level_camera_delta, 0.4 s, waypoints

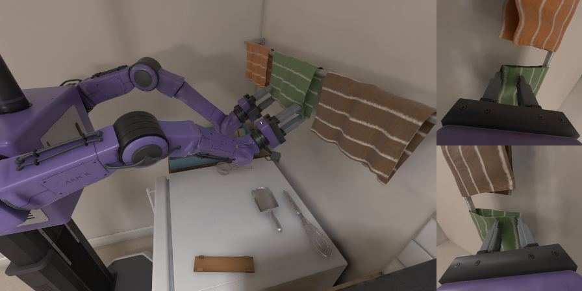R 236 273 560, 83 -53 19, 52 85 12, 36. L 194 274 738, 83 -53 19, -52 -85 -12, 35. Base. Camera 644, -1 57 82, 100 2 0

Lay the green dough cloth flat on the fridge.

R500500500499500500490 L500500500499500501491 B500500500
